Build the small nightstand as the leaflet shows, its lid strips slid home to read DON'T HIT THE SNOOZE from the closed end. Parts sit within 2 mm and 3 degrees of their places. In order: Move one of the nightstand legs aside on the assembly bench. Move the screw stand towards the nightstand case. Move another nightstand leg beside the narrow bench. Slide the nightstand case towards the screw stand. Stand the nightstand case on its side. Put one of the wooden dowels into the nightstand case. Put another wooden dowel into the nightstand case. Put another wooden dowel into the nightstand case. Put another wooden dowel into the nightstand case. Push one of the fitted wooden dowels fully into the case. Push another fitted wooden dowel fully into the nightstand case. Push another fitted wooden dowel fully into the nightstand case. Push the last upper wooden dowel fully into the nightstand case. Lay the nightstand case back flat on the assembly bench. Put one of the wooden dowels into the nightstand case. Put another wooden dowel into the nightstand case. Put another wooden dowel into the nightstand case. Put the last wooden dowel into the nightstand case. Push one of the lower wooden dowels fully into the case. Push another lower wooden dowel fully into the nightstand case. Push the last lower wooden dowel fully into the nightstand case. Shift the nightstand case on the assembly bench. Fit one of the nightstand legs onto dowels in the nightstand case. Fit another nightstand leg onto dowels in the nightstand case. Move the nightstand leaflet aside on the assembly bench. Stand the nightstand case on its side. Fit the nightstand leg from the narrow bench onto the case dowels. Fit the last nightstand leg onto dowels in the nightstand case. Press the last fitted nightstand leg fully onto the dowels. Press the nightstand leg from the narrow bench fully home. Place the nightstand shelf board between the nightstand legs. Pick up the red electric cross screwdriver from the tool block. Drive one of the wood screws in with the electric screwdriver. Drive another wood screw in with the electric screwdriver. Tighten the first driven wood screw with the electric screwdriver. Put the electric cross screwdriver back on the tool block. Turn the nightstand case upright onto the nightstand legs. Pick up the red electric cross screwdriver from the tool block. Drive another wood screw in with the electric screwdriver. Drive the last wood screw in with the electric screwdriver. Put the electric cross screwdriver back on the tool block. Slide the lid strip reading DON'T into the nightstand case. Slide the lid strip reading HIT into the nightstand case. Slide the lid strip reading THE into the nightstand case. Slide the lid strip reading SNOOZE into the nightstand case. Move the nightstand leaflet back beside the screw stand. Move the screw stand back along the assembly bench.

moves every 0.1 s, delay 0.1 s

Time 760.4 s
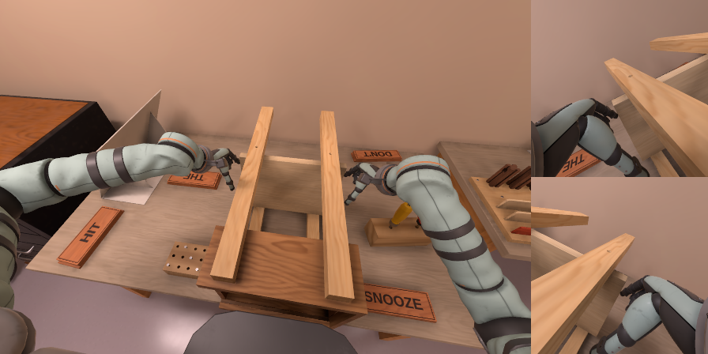C550 R552611336462592509523501597059t513490603i513586605m505537562e598608254 L476610348540592497490500400060t513510603i513412604m505464562e388566295 E508544

hold
hold
hold
hold
R502498499
